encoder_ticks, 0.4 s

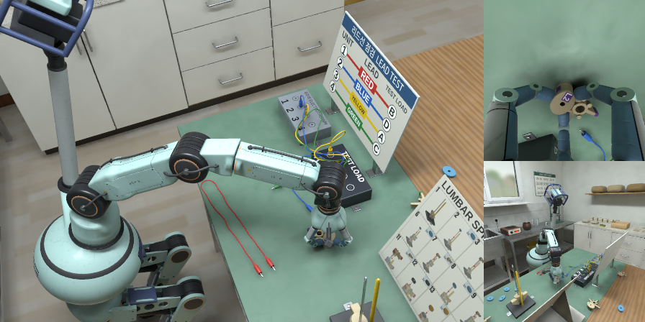R joints 34 44 45 7 80 -160, 558 -352 16, 0 -1 -100, -58 81 0, 33, tips 0 -24 132, 21 11 133, -22 11 133. Torso joints 51. Base. Camera 178 -1123 1322, 15 65 -74, 94 -32 -10
2431,2545,2561,2130,2954,232,33,0,-24,132,21,11,133,-22,11,133,51,0,0,2048

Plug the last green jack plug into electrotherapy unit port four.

2430,2544,2569,2129,2946,232,32,0,-26,132,22,12,133,-22,12,133,51,0,0,2048
